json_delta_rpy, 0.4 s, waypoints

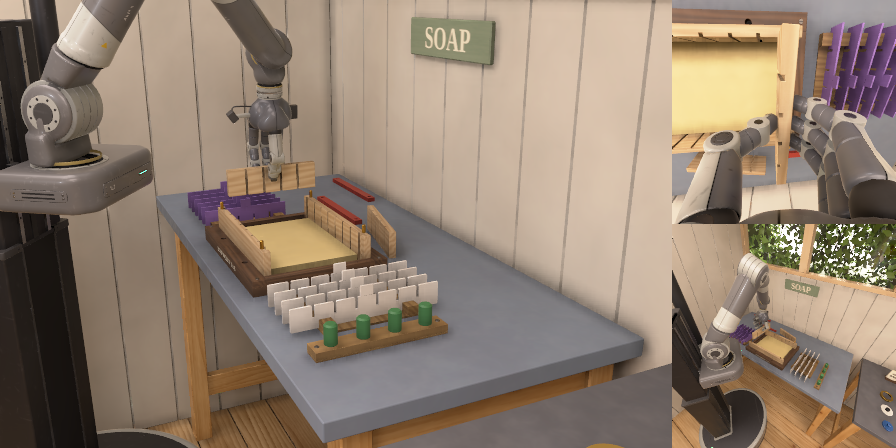R 363 348 173, -6 9 -99, -54 83 11, 11, tips 0 -19 176, 30 15 178, 0 15 178, -30 15 178. Base. Camera 886 -1234 575, -21 93 -31, 98 22 -2

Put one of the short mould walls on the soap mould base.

{"arm": {"position": {"x": -15.9, "y": 10.0, "z": -24.7}, "rotation": {"roll": 0.4, "pitch": 0.3, "yaw": 3.0}, "grip": 0.00, "thumb": {"thumb_x": 0.0, "thumb_y": 15.0, "thumb_z": -6.3}, "index": {"index_x": 0.0, "index_y": -8.8, "index_z": -3.0}, "middle": {"middle_x": 0.0, "middle_y": -7.6, "middle_z": -2.4}, "ring": {"ring_x": 0.0, "ring_y": -8.8, "ring_z": -3.7}}}
